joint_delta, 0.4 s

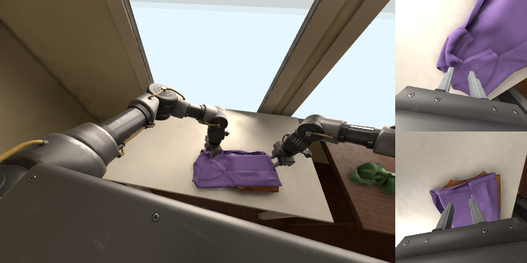R joints 82 38 -116 95 -59 -9 44, 493 -307 121, 0 0 -100, -98 -20 0, 36. L joints 74 0 -110 77 -67 -11 -67, 474 24 91, 0 0 -100, -81 -58 0, 36. Torso joints 881. Base. Head 14 54. Camera 120 17 787, 56 14 -81, 25 -97 0

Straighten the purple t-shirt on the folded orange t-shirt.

R500469506435498530474500 L484502528482481486624500 B500500500
